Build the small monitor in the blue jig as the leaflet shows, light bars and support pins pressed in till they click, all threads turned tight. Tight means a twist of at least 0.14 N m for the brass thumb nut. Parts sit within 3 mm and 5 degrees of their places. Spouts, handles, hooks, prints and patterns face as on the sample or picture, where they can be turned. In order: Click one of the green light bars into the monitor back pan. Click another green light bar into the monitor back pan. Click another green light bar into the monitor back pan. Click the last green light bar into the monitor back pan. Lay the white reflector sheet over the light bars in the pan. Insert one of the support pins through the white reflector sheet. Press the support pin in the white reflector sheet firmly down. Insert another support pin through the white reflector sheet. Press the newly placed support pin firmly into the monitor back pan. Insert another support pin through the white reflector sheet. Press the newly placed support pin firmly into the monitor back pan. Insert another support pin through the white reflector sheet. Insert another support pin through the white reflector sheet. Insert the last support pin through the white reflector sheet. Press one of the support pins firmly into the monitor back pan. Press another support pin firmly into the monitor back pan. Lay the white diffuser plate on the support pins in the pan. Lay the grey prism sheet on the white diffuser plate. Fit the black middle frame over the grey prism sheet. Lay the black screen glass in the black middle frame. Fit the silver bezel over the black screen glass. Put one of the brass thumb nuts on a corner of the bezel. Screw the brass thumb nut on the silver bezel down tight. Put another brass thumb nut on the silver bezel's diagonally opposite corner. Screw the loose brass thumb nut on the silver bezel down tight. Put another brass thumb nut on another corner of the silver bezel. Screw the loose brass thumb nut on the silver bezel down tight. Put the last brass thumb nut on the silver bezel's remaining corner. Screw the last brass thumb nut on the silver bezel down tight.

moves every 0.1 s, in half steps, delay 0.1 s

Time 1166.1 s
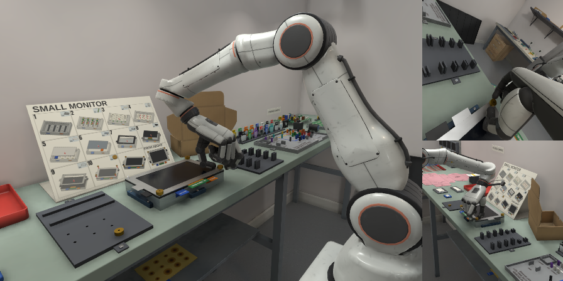C515 R509574438504600499597496478013t525543654i525591656m509563597r486558586l469556577e549484378

R505498496502402501500i500499500m500500503l501500502
R504498498502396501500t499500500m500500503r500500503l501500502
R504498498501396498500r500500503l500500502
R503498500503396500500r500500503l500500502
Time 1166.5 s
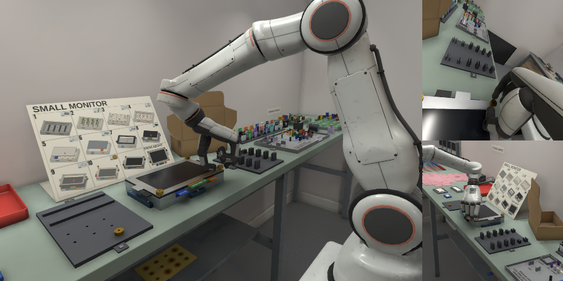C515 R509574438504600502591496542012t525543655i525590657m509562602r486558589l470556580e560477365

R504498501502398501500m500500502r500500503l500500503
R506498499500404503500m500500501r500499502
R503500500500408503500r500499502l501500502
R503498500503416502500t500499501
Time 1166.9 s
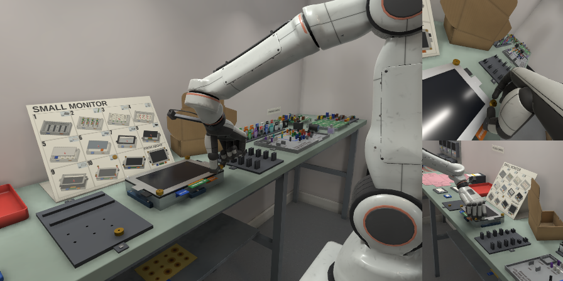C515 R509574439502600504536496593012t524543654i525590656m509562605r486558593l469556584e581473352

R503498500502422501500t500500501
R503498500500434503500
R500500500500446503500
R498498499502454504500
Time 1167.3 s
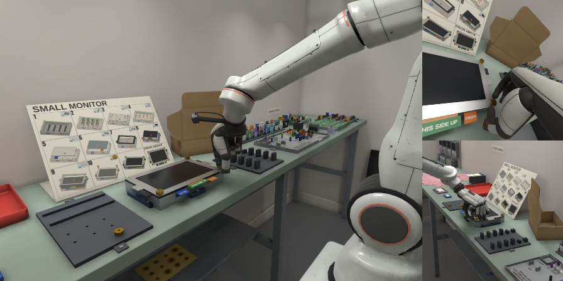C515 R510574439500600504478496598013t524543655i524592657m509562605r486557594l470556584e594474342

R496498499502460504500t500500499i501497499
R494498498500464503500i501496499
R492498497500466500500i501495498
R489500495500468500500i501494498
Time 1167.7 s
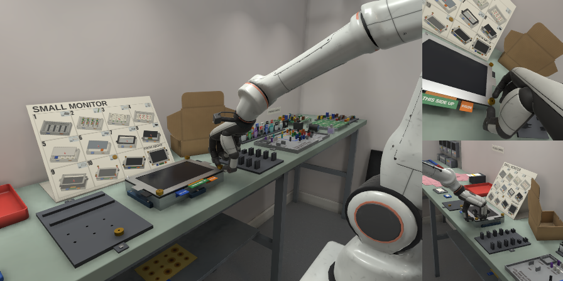C515 R511574440498600505453495588013t524543655i524593658m509562605r486557594l470556584e595474337

R488500493499468502500i501494497
R486500492499466502500i501493497
R485500489500464500500
R485500487500462500500i501493496
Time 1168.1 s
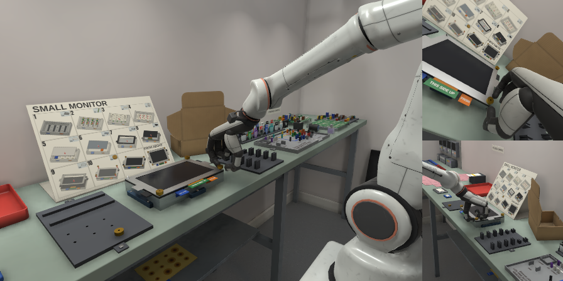C515 R511574441497600504432495573013t524543654i524592658m509562605r486557594l470556584e592474338

R485500484499460502500
R481500481497454500500
R481500479497448500500i501495496
R484502481500442500500i500498498
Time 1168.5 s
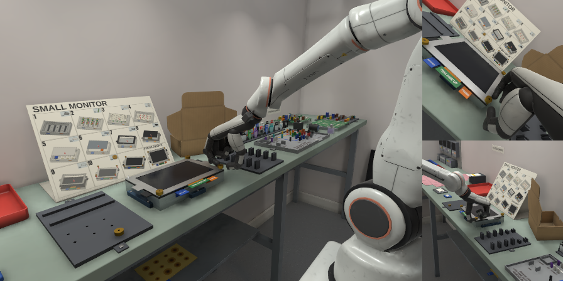C515 R511573442496600503415495552011t524543654i525588656m509562605r486557594l470556584e588473342

R498498499499436502500i499503502
R499500502497430500500i499504503
R498500503497418500500
R497500500497408500500
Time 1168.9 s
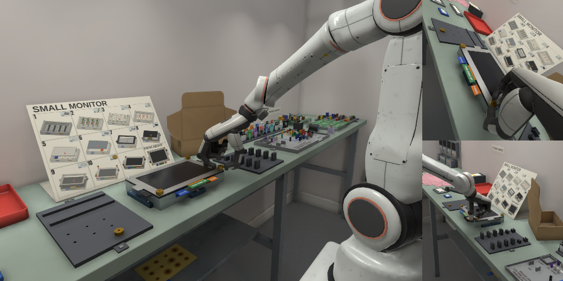C515 R508574439496600502400496506011t524543654i525588656m509562605r486557594l470556584e582473353

R498500499497402500500i500501500
R498500499496400499500t500504501i500497500
R499500502496412499500t500506500i501495500
R497502500497430498500t500505500
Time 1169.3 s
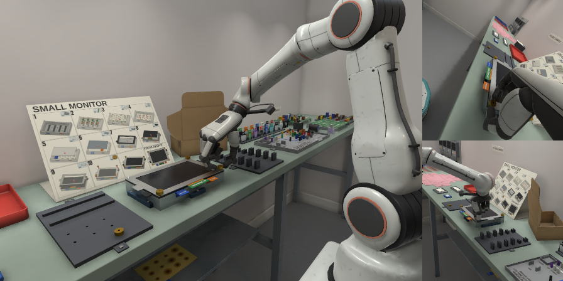C515 R508574439496600500421497438011t524544654i525589657m509562605r486557594l470556584e573477375

R498500499497460498500t500503500i501495500
Rt500498500i500499499
Rt500501499i500498499m500500498r500500498l500500499
Rt501503497i501496497m500499495r500500496l500500496
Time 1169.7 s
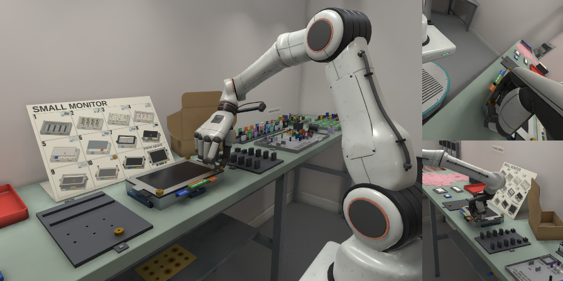C515 R508574439497600497446496416005t524548655i526585657m509562605r486557594l470556584e567481383

Rt501503498r500500496l501500496
Rt500503499i500495498m500500495r500500496l501501496
R502498497m500500495r500500496l501501496
Ri500496499r500500496
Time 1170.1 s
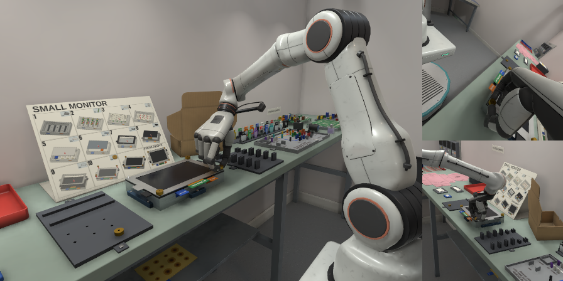C515 R508574439498600497445496416004t525548653i526584656m509561600r486557590l470556580e567481384

Rm500500496r499501496l500501497
Rt501503499m500500496r499501496l500501497
Rt501504499i501495498m500500496r500501496l500501497
Rm500501496r500501496l500501497
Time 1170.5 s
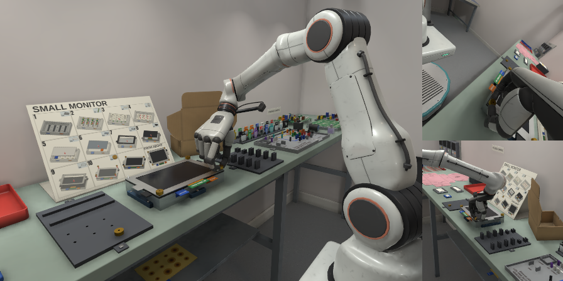C515 R508574439498600497445496416004t524548654i525584656m509562594r486557585l470558576e567481384

R502498497500514500500
R504498498500542500500m500502498r499502498l500501498
R507498498500572500500t501505498m500502498
R507498498502592501500t501506498i501495498r499502499l500501499
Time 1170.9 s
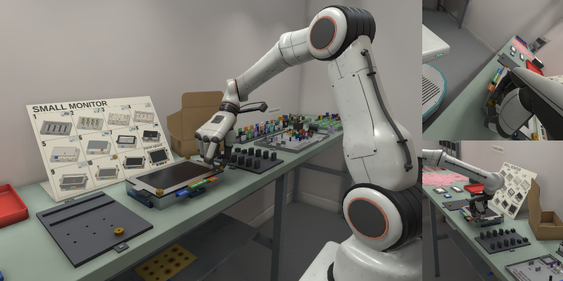C515 R508574439498600497434496425004t524548654i526583656m509563590r486559581l469559573e569479381

R505498496503598502500r500502499
R505498496503598502500
R505498496503594502500r500501499
R504498495503580502500
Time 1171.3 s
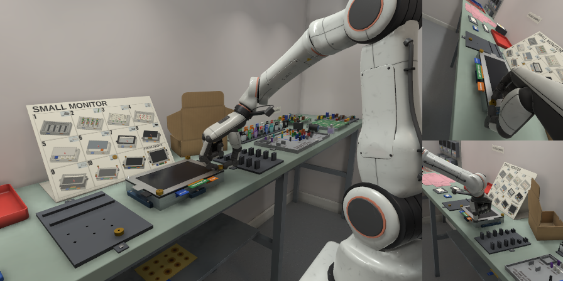C515 R509574439497600499401496486005t523548654i526583656m509564589r486561580l469560572e579473361

R504498495504570501500
R504498495504562501500
R504498495504552501500
R502500497503546500500
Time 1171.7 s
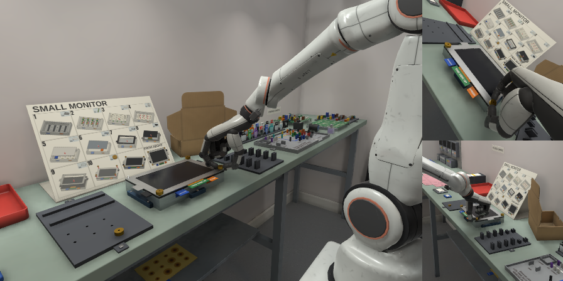C515 R509574439496600501407496535005t523548654i526583656m509564589r486561579l469560572e587473345

R501500496503540500500
R501498496503536500500
R501500496503534500500
R501500496503532500500
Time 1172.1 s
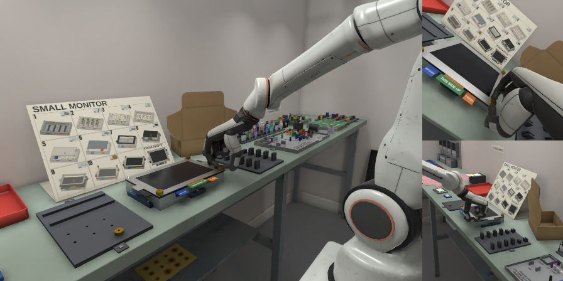C515 R509574439496600503426495567004t523549654i526584657m509564589r486561579l469560572e592474338

R501500496501530498500
R500500497501530498500
R500500497501532498500
R501500496501532498500
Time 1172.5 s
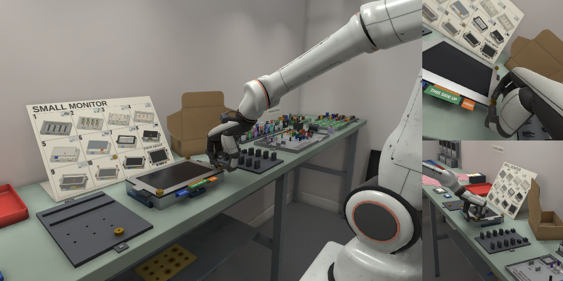C515 R509574439497600504444495582004t523549654i526584657m509564589r486561579l469560572e594474337

R501500496501536498500
R500500497501542498500
R500500497501546498500t503504498
R500500497501556498500
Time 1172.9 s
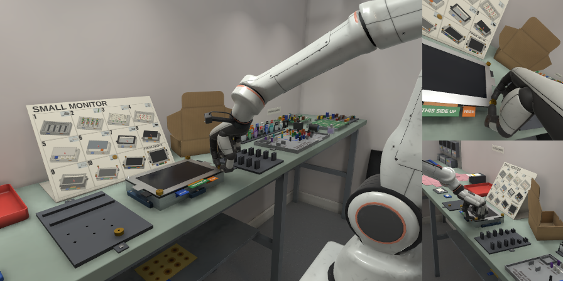C515 R510574439498600504469495595004t523549654i526584657m509564589r486561579l469560572e595474339

R500500497501572498500
R498500496501584498500
R498498496500590497500
R497498498500592497500
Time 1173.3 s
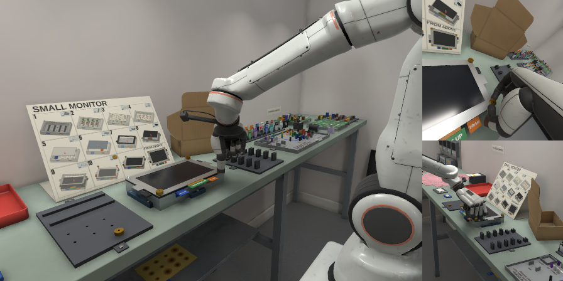C515 R510574438499600505520495598004t525549654i526584657m509564589r486561579l469560572e588473348

R497500498500598497500
R497500498498604496500
R496500499498604496500
R497500500498604499500
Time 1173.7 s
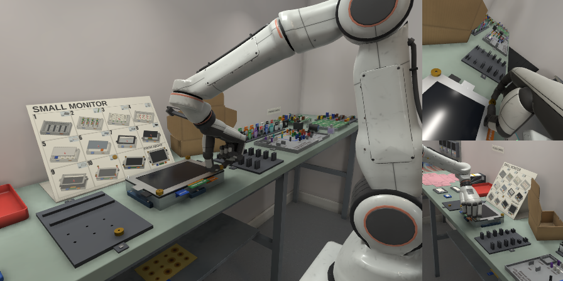C515 R510574438502600504581496559004t525549654i526584657m509564589r486561579l469560572e566475361

R497498500498604499500
R497500500497602500500t500503499i500495498
R499500502497590500500t500501499i500498499
R500498500497572500500t500499500i500501500
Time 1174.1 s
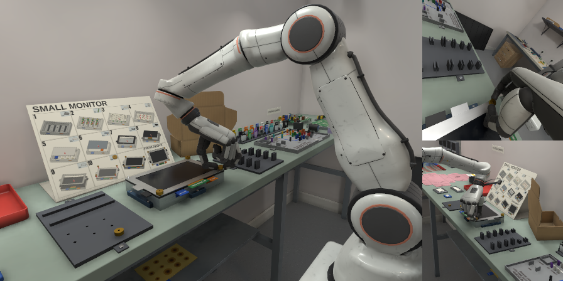C515 R509574437504600501599496485004t525549654i525584657m509564589r486561579l469560572e551483376

R500498500497540500500t500499500i500502500
Rt500498500i500502500
R501500498500502500500t501498500i500502500
Rt501496500i500504500
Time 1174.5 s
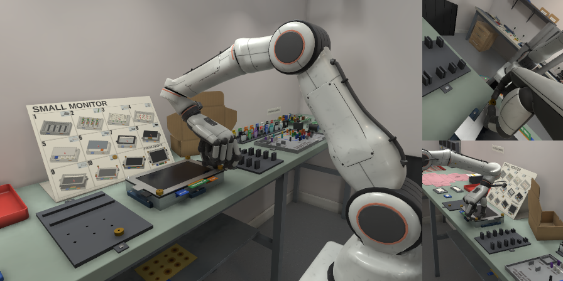C515 R509574438504600499588496453007t525547654i525586657m509564589r486561579l469560572e548486382

Rt500497500m500499503r500499502l500499502
R503498500500494500500m500499504
R503498500500470500500r500499502
R504498498499444502500r500499502l501499502
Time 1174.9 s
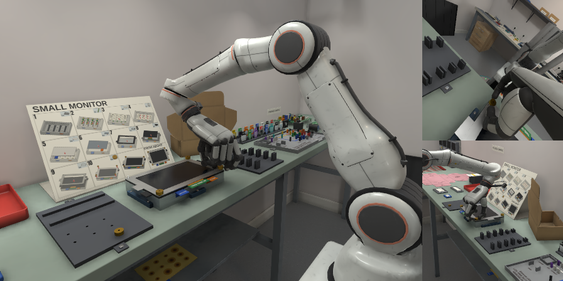C515 R509574438504600499589496454012t525544654i525590657m509563591r486560581l468559573e548486382

R504498498500420500500
R504498498500404500500r500500501l501500501
R504498498500396500500
R506498499503396500500
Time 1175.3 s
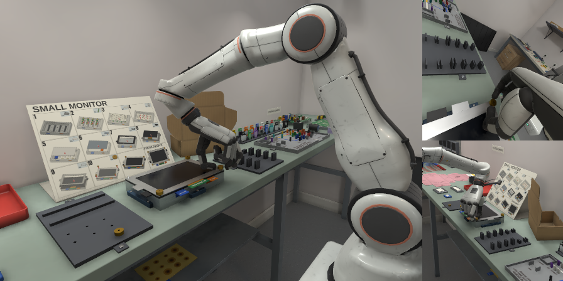C515 R509574438504600500600496509012t525543654i525590657m509563593r486559583l469558575e554481372

R504498501503396500500
R503498500502398501500
R503498500502400501500t499499501
R503498500502404501500
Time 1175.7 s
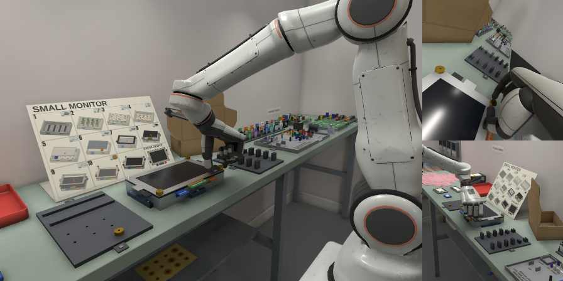C515 R509574438503600503564495577012t525544654i525590657m509563593r486559583l469558575e572474357

R504498501500410503500
R504498501502414504500
R503498500502422504500
R503498500500438503500t500500501
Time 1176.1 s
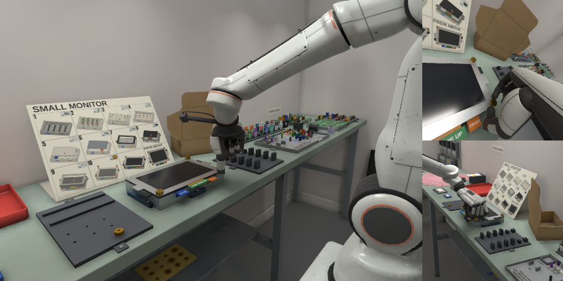C515 R509574439501600504499496600013t525543654i525590657m509563593r486559583l469558575e591473345

R500498500500450503500i500498499
R496498499502456504500t501501499i501496498
R496498499502462504500
R492498497500466503500i501494497
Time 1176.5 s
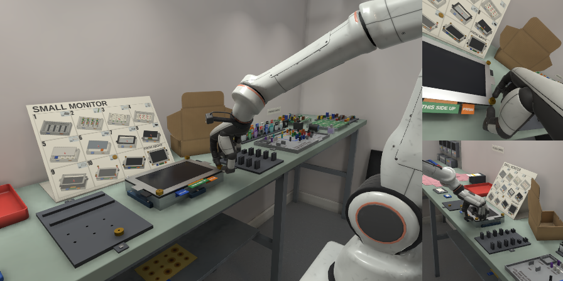C515 R511574439499600504459496591015t525543655i524595658m509563593r486559583l469558575e595474338

R491498496500468500500i502493497
R489498495500468500500i502492496
R488498493500466503500i502491496
R487498491500466503500i502491496
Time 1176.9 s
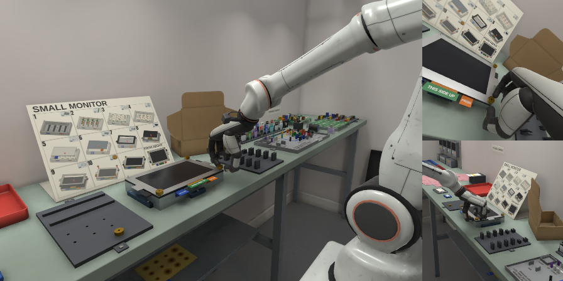C515 R511574440498600504439495579014t525544654i524594658m509563593r486559583l469558575e594474337

R485498487500464500500i503491495
R485500484498462499500
R483500483497458500500i503491495
R481500479496452502500
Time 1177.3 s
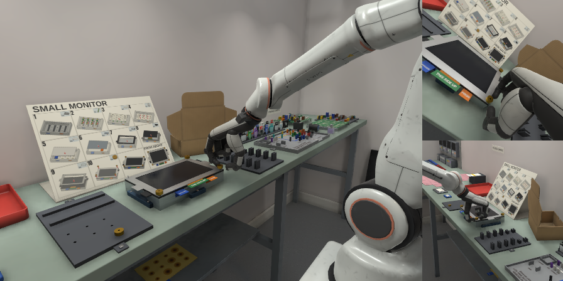C515 R512574442497600505422495562012t525544654i524591657m509563593r486559583l469558575e591474339

R481500476496446502500
R490500490503438500500i499500500m500499502r500499501l500499501
R499498502500434500500i499503501
R500500503497426500500t499499501i498505503m500499504r500499503l500499502
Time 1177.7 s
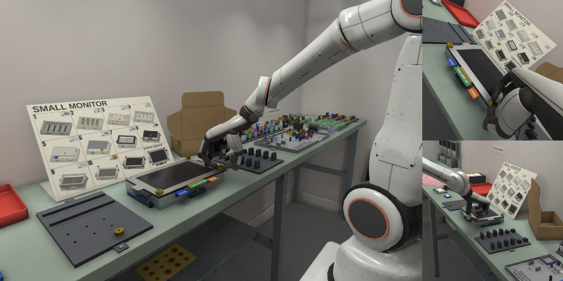C515 R508574438496600503404495528008t525544654i527584653m509563593r486559583l469558575e585473346

R499500502497414500500i499504503m500499507r500499506l501499505
R497500500497404500500i499503502m500500508r500499506l501499506
R497500500497398500500m500500507r500499506l501499506
R498500499496404499500t500507500i501495500m500500505r500499505l501499504
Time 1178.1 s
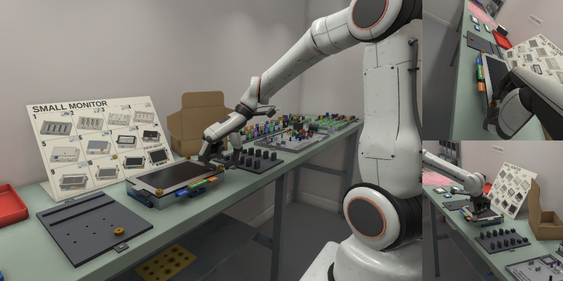C515 R508574439496600501406496466011t525543655i525589657m509561601r486558589l469556580e577474365

R498500499495420496500t500506500r500500503
R500500500497442498500t500505500
R498500499496472499500t499498500i500495500
Rt500499499i500499499
